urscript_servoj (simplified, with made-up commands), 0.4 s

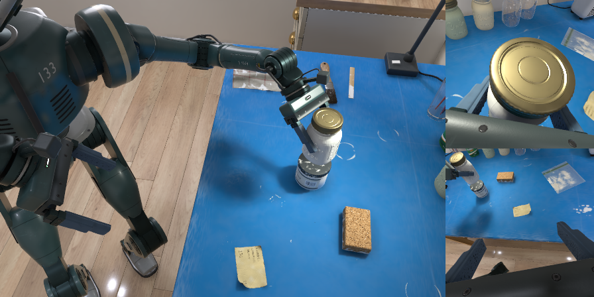R joints 79 19 -45 116 -105 92 26, 416 33 1122, 35 61 -71, 87 -50 0, 110. L joints -19 54 41 109 -117 63 -2, 446 547 938, 79 6 -61, 8 -100 0, 78. Torso joints 336. Camera 811 -20 1668, -51 37 -77, 59 81 0
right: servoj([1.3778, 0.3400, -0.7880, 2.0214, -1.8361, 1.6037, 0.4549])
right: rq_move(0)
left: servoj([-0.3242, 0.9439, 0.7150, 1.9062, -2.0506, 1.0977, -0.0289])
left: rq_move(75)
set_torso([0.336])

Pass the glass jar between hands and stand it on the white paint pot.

right: servoj([1.3771, 0.3407, -0.7876, 2.0228, -1.8363, 1.6034, 0.4552])
left: servoj([-0.3296, 0.9256, 0.7057, 1.9012, -2.0603, 1.0744, -0.0424])
left: rq_move(98)
